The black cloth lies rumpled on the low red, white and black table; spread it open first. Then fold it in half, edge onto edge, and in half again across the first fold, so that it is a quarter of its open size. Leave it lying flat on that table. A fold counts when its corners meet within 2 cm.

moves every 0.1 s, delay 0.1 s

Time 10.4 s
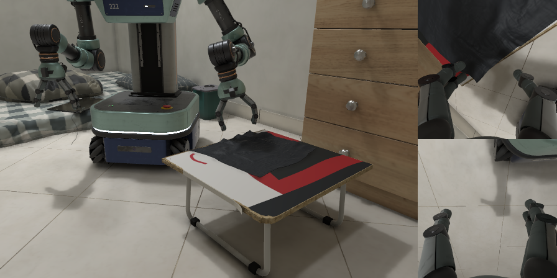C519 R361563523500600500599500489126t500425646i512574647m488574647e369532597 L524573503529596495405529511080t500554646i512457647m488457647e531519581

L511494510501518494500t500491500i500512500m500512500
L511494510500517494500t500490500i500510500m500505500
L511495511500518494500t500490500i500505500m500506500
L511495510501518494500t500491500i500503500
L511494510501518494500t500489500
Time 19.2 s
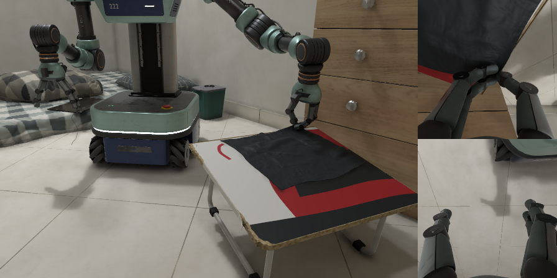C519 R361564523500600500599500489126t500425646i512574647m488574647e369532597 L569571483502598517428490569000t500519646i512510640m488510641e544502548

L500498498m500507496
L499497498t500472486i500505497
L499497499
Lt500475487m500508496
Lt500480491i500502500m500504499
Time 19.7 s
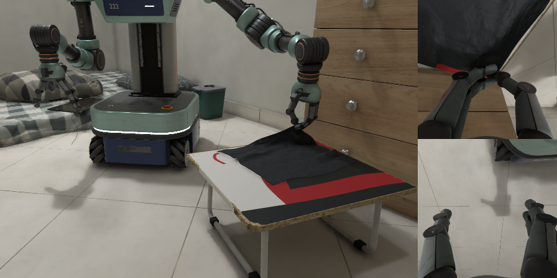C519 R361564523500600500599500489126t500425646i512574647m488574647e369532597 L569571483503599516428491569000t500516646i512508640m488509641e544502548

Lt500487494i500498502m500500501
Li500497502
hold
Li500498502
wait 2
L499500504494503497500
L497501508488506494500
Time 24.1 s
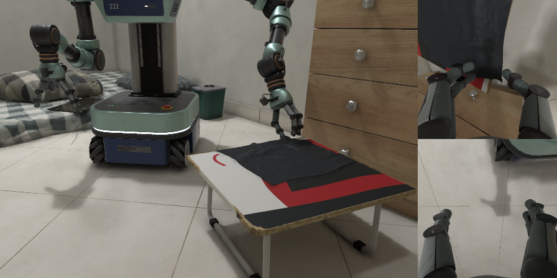C519 R361564523500600500599500489126t500425646i512574647m488574647e369532597 L563580496524588459456547576055t500538645i512465647m488466647e563477578

hold
hold
hold
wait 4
L499499505
L499501510498500499500
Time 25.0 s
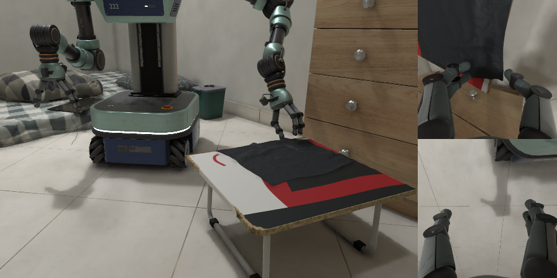C519 R361564523500600500599500489126t500425646i512574647m488574647e369532597 L563580496524588459456547576060t500539645i512462647m488462646e563476578

L502503514493501497500
L506505515488502494500
L508506514485503493500
L508507513484503492500
L509506512484503492500
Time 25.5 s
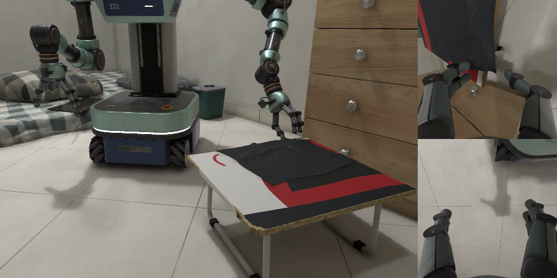C519 R361564523500600500599500489126t500425646i512574647m488574647e369532597 L566583503530575441464566566060t500539645i512462647m488462646e561479588

L508506511485503492500
L508506511485504493500
L508505511486503493500
L506504509488503494500
L503502505
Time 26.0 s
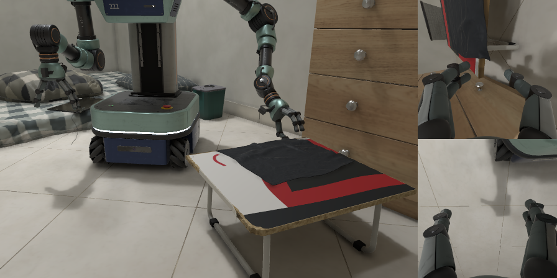C519 R361564523500600500599500489126t500425646i512574647m488574647e369532597 L571586508535554423476584549060t500539645i512462647m488462646e551492602

hold
hold
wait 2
L502499494t500494500i500505500m500506500
L505500489t500490500m500510500
L507500486t500495500i500505500m500505500
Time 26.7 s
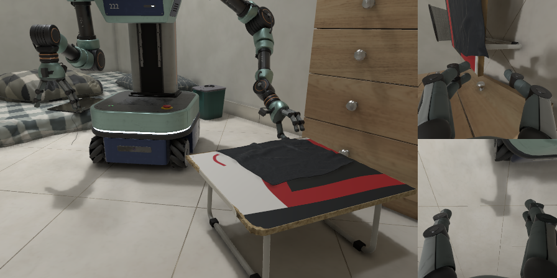C519 R361564523500600500599500489126t500425646i512574647m488574647e369532597 L572586507535552422477585547055t500537645i512464647m488464647e550494601

L506500487t500495500i500505500m500505500
L506500487t500497500i500505500m500503500
L506500486t500498500i500502500m500502500
L507500486t500492498i500506499m500507499
L506500488t500497500i500503500m500502500
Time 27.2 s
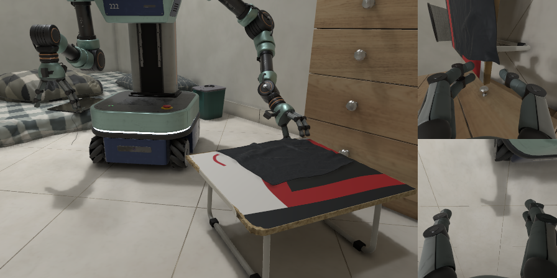C519 R361564523500600500599500489126t500425646i512574647m488574647e369532597 L575587500535553422477585547042t500530645i512470647m488471647e549497597

L504499492t500493499i500506499m500505499
Lt500503501i500499500m500498500
Li500499500
hold
hold
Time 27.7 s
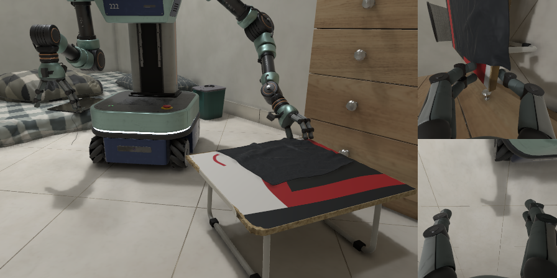C519 R361564523500600500599500489126t500425646i512574647m488574647e369532597 L577587497535553422477585547037t500527645i512473646m488473646e549498596

Lt500495500i500505500m500504500
Lt500495500
Lt500495500
Lt500495500i500505500m500504500
Lt500495500i500504500m500504500
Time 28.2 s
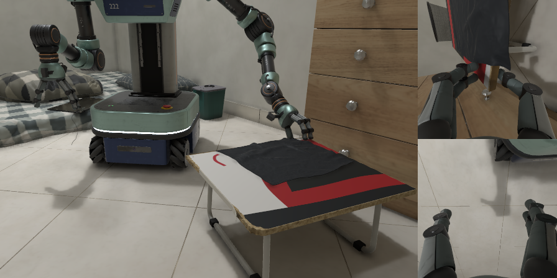C519 R361564523500600500599500489126t500425646i512574647m488574647e369532597 L577587497535553422477585547028t500523645i512478646m488477646e549498596

Lt500495500i500504500
Lt500495500i500505500m500504500
Lt500495500m500504500
Lt500495500i500505500
Lt500501500i500505500m500504501
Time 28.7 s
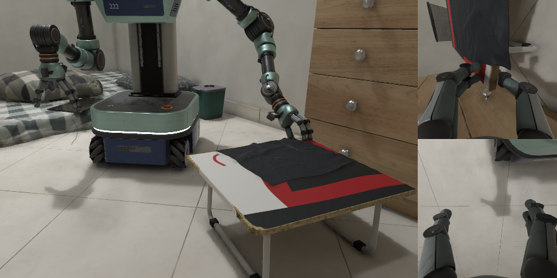C519 R361564523500600500599500489126t500425646i512574647m488574647e369532597 L577587497535552422477585547017t500517646i512482647m488482646e549498596

Lt500501500i500501500
Lt500495498i500504498m500502499
Lt500484494i500511496m500508496
Lt500476489i500518493m500515493
Lt500474486i500521491m500518492
Lt500475487
hold
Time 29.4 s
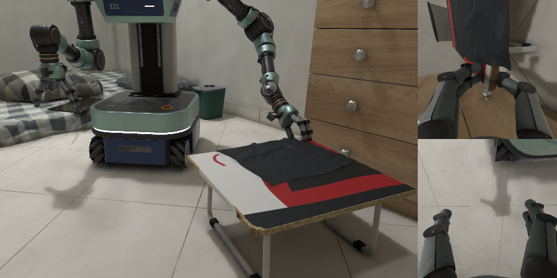C519 R361564523500600500599500489126t500425646i512574647m488574647e369532597 L577587497535552422477585547013t500514645i512484646m488484646e548499596

Li500520492
hold
L499498501
L497498502
L495498504501499500500
L493497507501498500500
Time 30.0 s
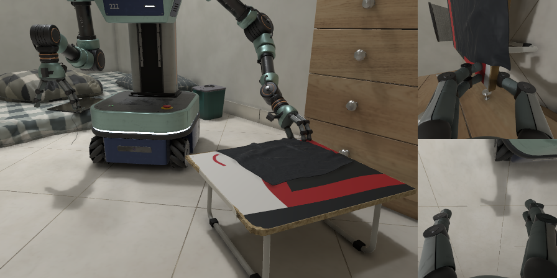C519 R361564523500600500599500489126t500425646i512574647m488574647e369532597 L576587497535551422478586546013t500514645i512484646m488484646e548499597

L490497509501497501500
L488497511501496501500
L487497513502496500500
L486497514502496500500
L485497515502496501500
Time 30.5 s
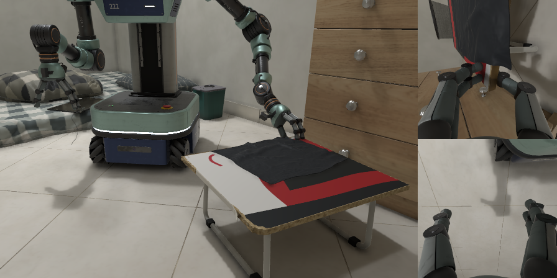C519 R361564523500600500599500489126t500425646i512574647m488574647e369532597 L570587501540551424475586545012t500514645i512485646m488485645e546500601

L485498514501496501500
L485498514501495500500
L484498514502495501500
L483497514502496501500
L483498514502496501500
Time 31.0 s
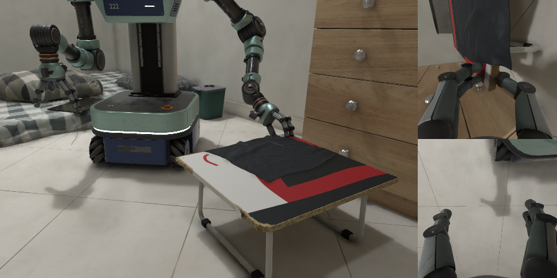C519 R361564523500600500599500489126t500425646i512574647m488574647e369532597 L562587507546551427471586542012t500515645i512485646m488485645e541502607

L483498514502496501500
L483498513502496501500
L483498512502496501500
L483498512502496501500
L483498511502496501500
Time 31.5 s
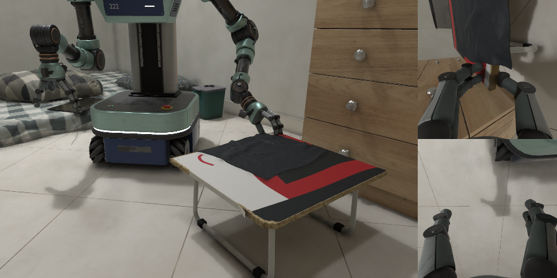C519 R361564523500600500599500489126t500425646i512574647m488574647e369532597 L554587512551551431468586540012t500515645i512485646m488485645e533506612

L485498510502497501500
L487498509501498501500
L489498508501498501500
L491499507502498501500
L494499505
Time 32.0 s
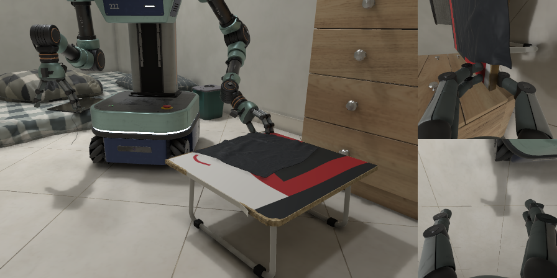C519 R361564523500600500599500489126t500425646i512574647m488574647e369532597 L548587515555550434467586538012t500514645i512485646m488485645e526509616

L495499504
hold
hold
hold
hold
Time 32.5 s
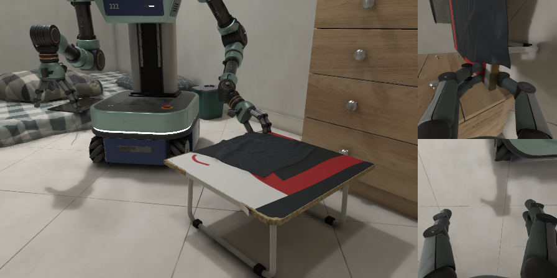C519 R361564523500600500599500489126t500425646i512574647m488574647e369532597 L546587516556550434466586538012t500514645i512485646m488485645e525509616

Lt500478488i500516493m500514495
Lt500493496i500503498m500501499
Lt500514499i500486500m500485501
Lt500520501i500479501m500480502
Lt500524501i500478501m500478502
Lt500514500i500487500m500488500
Lt500505500i500496500m500495500
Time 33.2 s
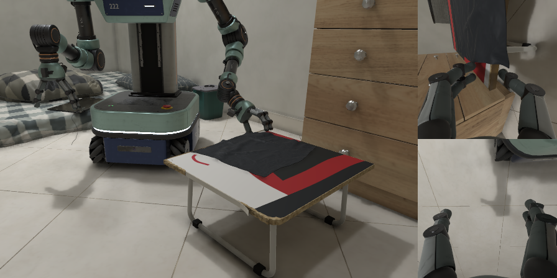C519 R361564523500600500599500489126t500425646i512574647m488574647e369532597 L546587516555552435466585539052t500535646i512466647m488466647e526508616

hold
hold
Lm500501500
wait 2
L497499503
L492498510
L487498515
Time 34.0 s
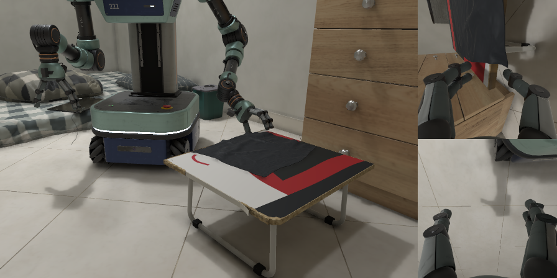C519 R361564523500600500599500489126t500425646i512574647m488574647e369532597 L545587518555552435466585539056t500537646i512464647m488464647e525508618

L485498517
L484497515500499501500
L485495510502499502500
L486491502505497503500
L487487493509495506500
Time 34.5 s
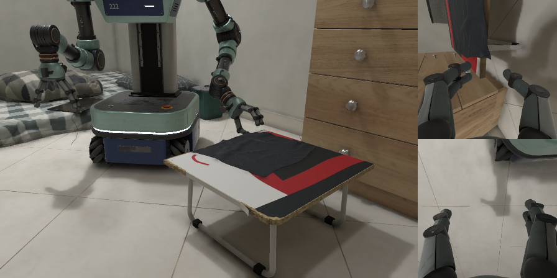C519 R361564523500600500599500489126t500425646i512574647m488574647e369532597 L537585524555556438463583541056t500537646i512464647m488464647e519507624

L486485487512494509500
L486484483514493510500
L488486486512494508500
L493492493507497504500
hold
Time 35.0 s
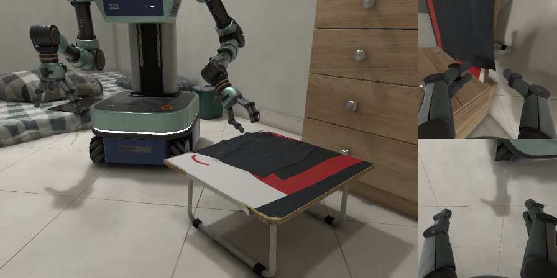C519 R361564523500600500599500489126t500425646i512574647m488574647e369532597 L531579518552574456448568552056t500537646i512464647m488464647e523511616

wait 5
L500500500
hold
hold
L501508495500495504500t500496500i500504500m500503500
L503515490500491507500t500495500i500505500m500505500
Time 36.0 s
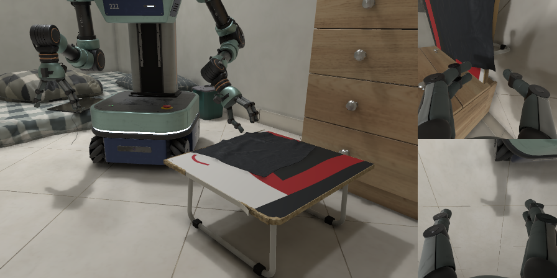C519 R361564523500600500599500489126t500425646i512574647m488574647e369532597 L531580518551575458445566551055t500536646i512465647m488465647e522512615

L507514489501491506500t500495500i500505500m500505500
L509508490501494504500t500495500i500505500m500505500
L510503491t500497499i500502499m500502499
L510500492t500491498i500507499m500507499
L507499495t500497499i500502499m500502499
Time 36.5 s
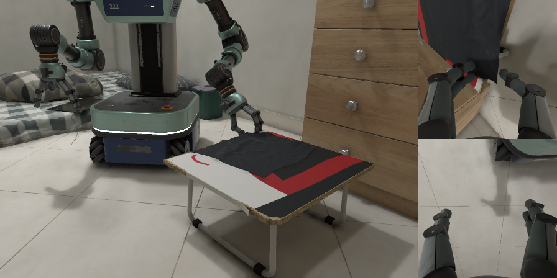C519 R361564523500600500599500489126t500425646i512574647m488574647e369532597 L536585512550578463436562546040t500529645i512471646m488471646e526514606

Lt500493498i500505499m500505499
Lt500503501i500499501m500499501
hold
Li500498501
Lt500498500i500502500m500502500
L499498501500500501500t500495500i500505500m500505500
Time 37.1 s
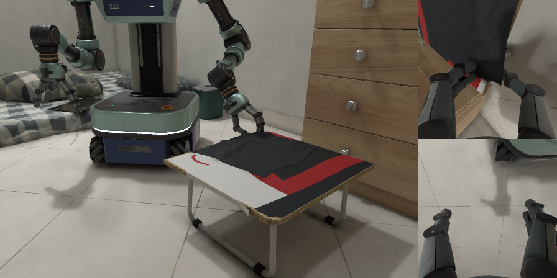C519 R361564523500600500599500489126t500425646i512574647m488574647e369532597 L536585512550578463436562546039t500528645i512473647m488472647e527514606

L499496501501500502500i500505500m500505500
L498495501502500502500t500495500i500505500m500505500
L498494501502500502500t500495500i500505500m500505500
L498494501502500503500t500495500i500505500m500505500
L499495502t500495500i500505500m500505500
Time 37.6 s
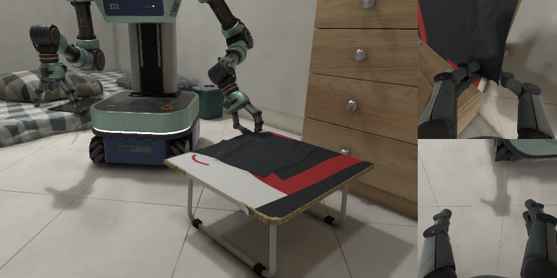C519 R361564523500600500599500489126t500425646i512574647m488574647e369532597 L535583512547581465434558547023t500520645i512480647m488480647e531511605

L499495501501500502500t500495500i500505500m500505500
L499495501501500502500t500495500i500505500m500505500
L499496501501500502500t500496500i500505500m500505500
L499497501501500502500t500496500i500506500m500505500
L499496501501500501500t500496500i500506500m500505500
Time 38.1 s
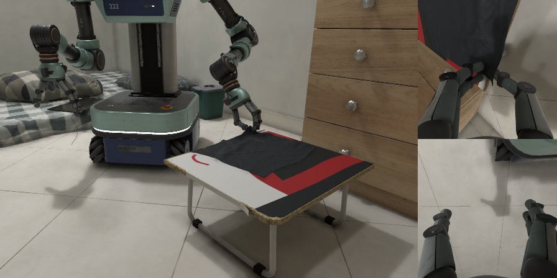C519 R361564523500600500599500489126t500425646i512574647m488574647e369532597 L535581513544584467432555548009t500514645i512487647m488487647e535509603

L499497501501500501500t500496500i500506500m500505500
Lt500496500i500506500m500505500
L500499500t500495500i500506500m500505500
Li500506500m500505500
Lt500495500i500506499m500506499
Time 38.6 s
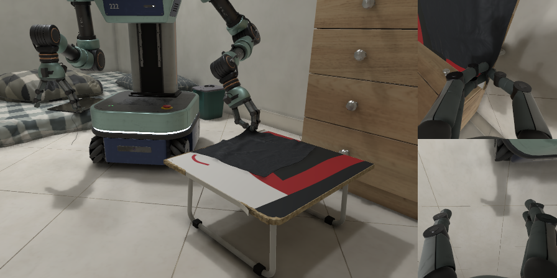C519 R361564523500600500599500489126t500425646i512574647m488574647e369532597 L535581513543584468431554549000t500508645i512495647m488493647e537508603

Lt500495500i500505499m500506500
Lt500494500
Lt500492496i500508496m500507497
Lt500481490i500516492m500516492
Lt500473483i500523487m500523487
Lt500472483i500523488
hold
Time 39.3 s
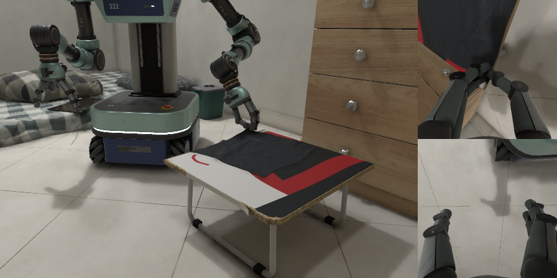C519 R361564523500600500599500489126t500425646i512574647m488574647e369532597 L535581513543584468431554549000t500506646i512498647m488496647e537508603

hold
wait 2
Lt500474484
hold
L501498499501500501500
L508493493504502504500
